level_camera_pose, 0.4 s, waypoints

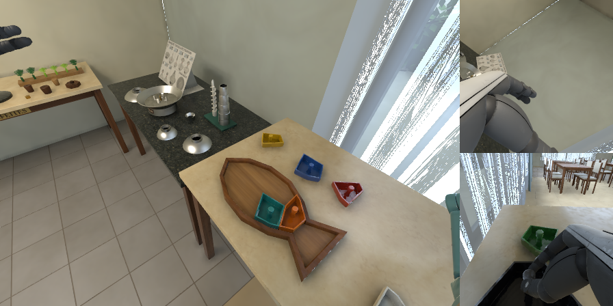R 701 546 187, 59 79 19, 30 0 -95, 4, tips 15 33 124, 16 59 126, 6 44 66. L -327 81 314, 92 -17 36, 35 -9 -93, 96, tips 15 12 123, 21 -106 124, 4 -106 125. Base. Camera 610, 0 69 73, 100 0 0
R675637297559579519530500405004t500500500i500500500m500500500 L418520328592483536535491407096t500500500i500500500m500500500 B500500500

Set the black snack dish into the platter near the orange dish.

R668624298553578532551500414000t502515496i502485495m500501496
